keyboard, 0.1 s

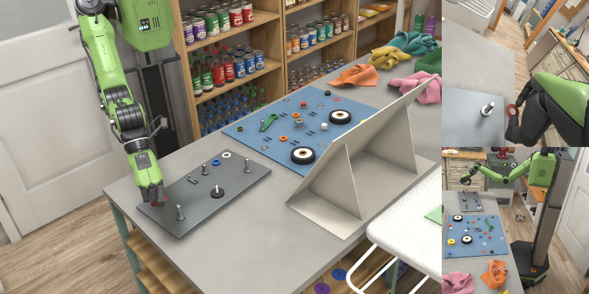R -237 675 825, 0 100 1, 32 1 -95, 11, tips 18 28 107, 18 64 108, 6 44 67, -10 42 59. Base. Camera 760, -6 54 84, 99 12 0

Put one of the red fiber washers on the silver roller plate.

> d7 f1 q1 x3
